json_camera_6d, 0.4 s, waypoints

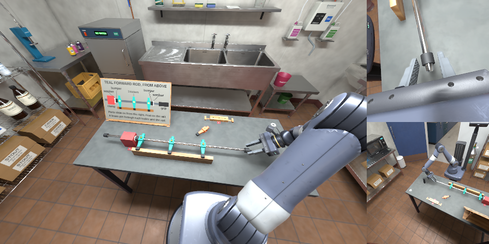R 360 148 668, -69 42 59, 12 -74 66, 40. Base. Head 8 48. Camera 1526, 0 -67 -74
{"arm": {"position": [0.360, 0.148, 0.668], "rotation": [-0.712, -0.532, -0.459, 0.123, -0.738, 0.664], "gripper": 0.040}, "base": [0.000, 0.000, 0.000], "head": [0.140, 0.838]}

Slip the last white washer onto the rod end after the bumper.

{"arm": {"position": [0.402, 0.095, 0.661], "rotation": [-0.862, -0.388, -0.326, 0.082, -0.742, 0.665], "gripper": 0.047}, "base": [0.000, 0.000, 0.000], "head": [0.139, 0.838]}
